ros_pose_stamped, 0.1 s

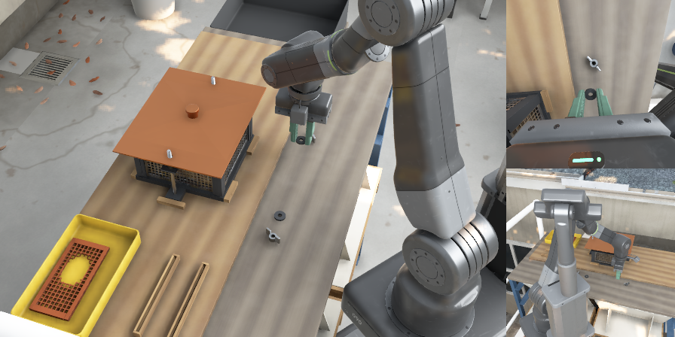R 43 -436 902, 0 0 -100, -61 79 0, 21. Camera 689 357 1894, -37 -57 -73, -83 55 -1
pose: {position: {x: 0.0428, y: -0.4357, z: 0.9021}, orientation: {x: 0.324, y: -0.946, z: 0.001, w: 0.001}}
gripper: {position: 0.0214}

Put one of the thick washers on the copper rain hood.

pose: {position: {x: 0.0482, y: -0.4442, z: 0.9508}, orientation: {x: 0.324, y: -0.946, z: 0.000, w: 0.000}}
gripper: {position: 0.0001}
